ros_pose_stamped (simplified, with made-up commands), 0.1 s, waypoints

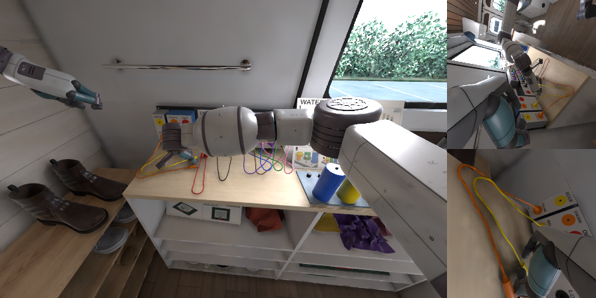R 816 148 4, 29 -40 -87, 80 59 0, 13, tips 24 34 133, 26 82 135, 9 54 93. L 745 437 282, 64 -5 -76, 8 100 0, 13, tips 24 -35 133, 26 -82 135, 9 -54 93. Base. Head 0 35. Camera 263 0 454, 81 0 -58, 0 -100 0
right_pose: {position: {x: 0.8156, y: 0.1483, z: 0.0042}, orientation: {x: 0.435, y: 0.863, z: -0.115, w: 0.228}}
right_gripper: {position: 0.0134}
right_thumb: {thumb_x: 0.0242, thumb_y: 0.0339, thumb_z: 0.1327}
right_index: {index_x: 0.0257, index_y: 0.0816, index_z: 0.1351}
right_middle: {middle_x: 0.0089, middle_y: 0.0538, middle_z: 0.0927}
left_pose: {position: {x: 0.7448, y: 0.4370, z: 0.2816}, orientation: {x: 0.038, y: 0.938, z: -0.012, w: 0.344}}
left_gripper: {position: 0.0132}
left_thumb: {thumb_x: 0.0241, thumb_y: -0.0345, thumb_z: 0.1330}
left_index: {index_x: 0.0257, index_y: -0.0823, index_z: 0.1353}
left_middle: {middle_x: 0.0088, middle_y: -0.0540, middle_z: 0.0926}
base: {forward: 0.0000, left: 0.0000, turn_left: 0.000}
head: {pan: -0.002, tilt: 0.619}

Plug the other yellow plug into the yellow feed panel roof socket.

right_pose: {position: {x: 0.8195, y: 0.1413, z: 0.0032}, orientation: {x: 0.438, y: 0.863, z: -0.119, w: 0.222}}
right_gripper: {position: 0.0147}
right_thumb: {thumb_x: 0.0243, thumb_y: 0.0334, thumb_z: 0.1334}
right_index: {index_x: 0.0256, index_y: 0.0821, index_z: 0.1355}
right_middle: {middle_x: 0.0089, middle_y: 0.0538, middle_z: 0.0928}
left_pose: {position: {x: 0.7462, y: 0.4364, z: 0.2810}, orientation: {x: 0.038, y: 0.938, z: -0.012, w: 0.343}}
left_gripper: {position: 0.0124}
left_thumb: {thumb_x: 0.0247, thumb_y: -0.0347, thumb_z: 0.1331}
left_index: {index_x: 0.0256, index_y: -0.0818, index_z: 0.1352}
left_middle: {middle_x: 0.0088, middle_y: -0.0540, middle_z: 0.0923}
base: {forward: -0.0003, left: 0.0000, turn_left: 0.000}
head: {pan: 0.005, tilt: 0.623}
